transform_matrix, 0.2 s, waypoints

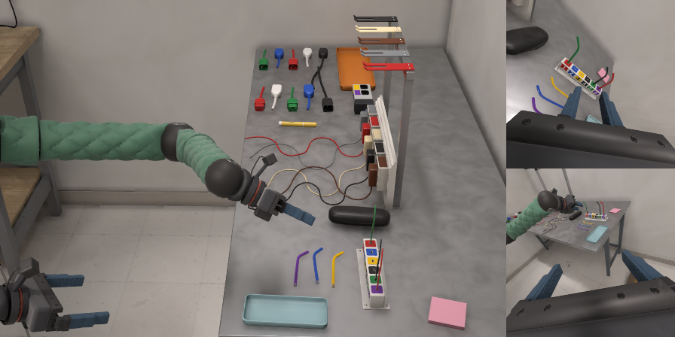R 705 -219 233, 56 72 -41, 80 -60 2, 110. L 989 225 160, 87 17 -46, 40 -78 48, 34. Base. Camera 1310 -963 1088, -30 79 -54, 94 34 -3
right matrix: 0.230 0.798 0.557 0.705 0.343 -0.602 0.721 -0.219 0.911 0.025 -0.412 0.233; gripper: 0.110
left matrix: 0.272 0.403 0.874 0.989 0.605 -0.777 0.170 0.225 0.748 0.483 -0.455 0.160; gripper: 0.034
base: 0.000 0.000 0.000

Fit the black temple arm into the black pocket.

right matrix: 0.230 0.798 0.556 0.705 0.342 -0.602 0.722 -0.219 0.911 0.025 -0.412 0.233
left matrix: 0.312 0.371 0.875 1.016 0.474 -0.859 0.195 0.210 0.824 0.353 -0.444 0.149; gripper: 0.022
